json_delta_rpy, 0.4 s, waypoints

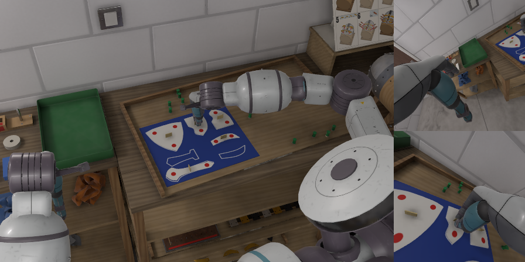R 876 -8 35, 0 0 -100, 97 -26 1, 0, tips 21 46 153, 25 66 155, 9 55 79. L 561 562 310, 0 0 -100, -100 0 0, 119, tips 21 14 152, 30 -130 154, 6 -130 154. Base. Camera -179 544 1221, 61 -32 -72, -45 -89 1

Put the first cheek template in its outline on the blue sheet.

{"right": {"position": {"x": 0.0, "y": 0.0, "z": 2.3}, "rotation": {"roll": 0.0, "pitch": 0.0, "yaw": -0.5}, "grip": 0.06, "thumb": {"thumb_x": -0.1, "thumb_y": -9.6, "thumb_z": 0.0}, "index": {"index_x": -2.0, "index_y": 12.8, "index_z": 0.0}, "middle": {"middle_x": 0.0, "middle_y": -1.0, "middle_z": 7.0}}, "left": {"position": {"x": 0.1, "y": 0.1, "z": -0.1}}, "base": {"forward": 0.1, "left": -0.1, "turn_left": 0.0}}
